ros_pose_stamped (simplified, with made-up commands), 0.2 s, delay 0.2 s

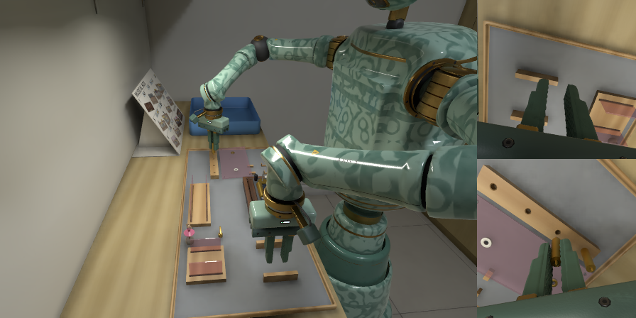R 499 -260 79, 0 0 -100, 77 -64 0, 11. L 397 327 135, -1 1 -100, 100 -1 -1, 20. Base. Camera 528 703 570, -11 -86 -49, -99 11 3
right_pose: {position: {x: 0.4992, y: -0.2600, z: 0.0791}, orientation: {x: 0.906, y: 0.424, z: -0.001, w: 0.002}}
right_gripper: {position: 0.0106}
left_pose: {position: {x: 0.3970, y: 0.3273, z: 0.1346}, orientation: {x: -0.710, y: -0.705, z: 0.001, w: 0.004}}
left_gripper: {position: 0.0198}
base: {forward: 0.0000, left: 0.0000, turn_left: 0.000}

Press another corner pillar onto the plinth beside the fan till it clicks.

right_pose: {position: {x: 0.4589, y: -0.1995, z: 0.0990}, orientation: {x: 0.906, y: 0.424, z: -0.002, w: 0.001}}
right_gripper: {position: 0.0005}
left_pose: {position: {x: 0.3970, y: 0.3275, z: 0.1346}, orientation: {x: -0.710, y: -0.705, z: 0.000, w: 0.004}}
base: {forward: -0.0001, left: 0.0000, turn_left: 0.000}
